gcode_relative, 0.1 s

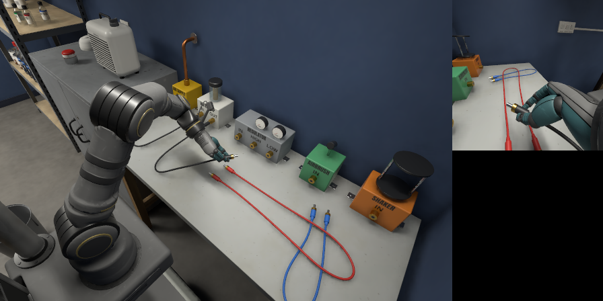R 472 -24 110, 54 -40 -74, -61 -79 -2, 3, tips 14 30 105, 13 52 106, 5 38 53. Base. Camera 58 -369 651, 56 46 -69, 66 -75 3

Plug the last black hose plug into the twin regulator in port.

G91 G1 X7.2 Y7.2 Z-0.1 A-0.1 B-0.2 C3.9 S0.0
